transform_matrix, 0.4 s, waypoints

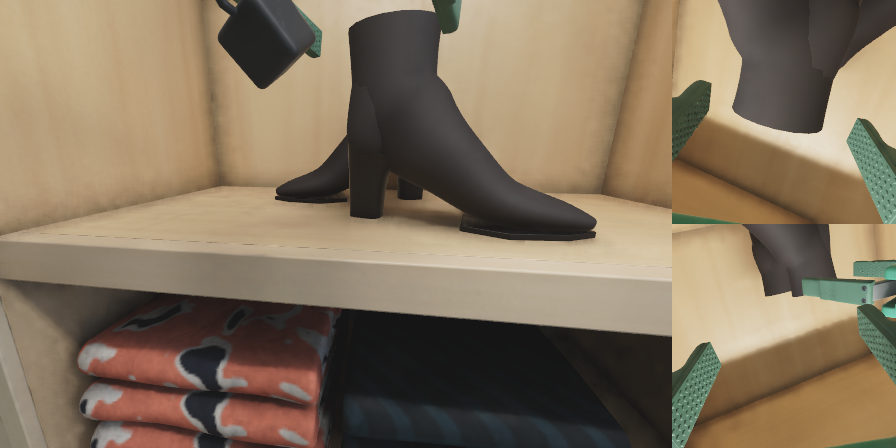R 415 -102 2017, 92 35 -17, -36 93 0, 104. L 548 32 1997, 92 -34 -18, 35 94 0, 103. Base. Head 10 14. Camera 292 16 1904, 96 16 -25, 17 -99 0
right matrix: -0.161 -0.357 0.920 0.415 -0.061 0.934 0.352 -0.102 -0.985 0.001 -0.172 2.017; gripper: 0.104
left matrix: -0.167 0.350 0.922 0.548 0.063 0.937 -0.344 0.032 -0.984 0.001 -0.178 1.997; gripper: 0.103
base: 0.000 0.000 0.000
head: 0.168 0.251

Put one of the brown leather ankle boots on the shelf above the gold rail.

left matrix: -0.164 0.349 0.922 0.601 0.063 0.937 -0.344 0.012 -0.984 0.001 -0.176 1.986
head: 0.166 0.252
